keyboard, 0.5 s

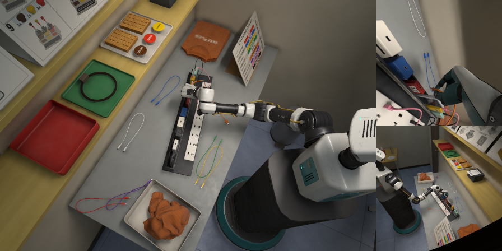R 26 1190 812, 9 82 56, -98 -1 18, 0, tips 16 39 124, 16 57 125, 7 44 65, -10 43 58, -21 41 52. Base. Camera 1352, 2 89 45, 100 -2 0

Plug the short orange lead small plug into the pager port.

> f2 thumb 0 -5 2 index -1 4 2 middle 0 -1 1 ring 0 -1 0 little 0 -1 0
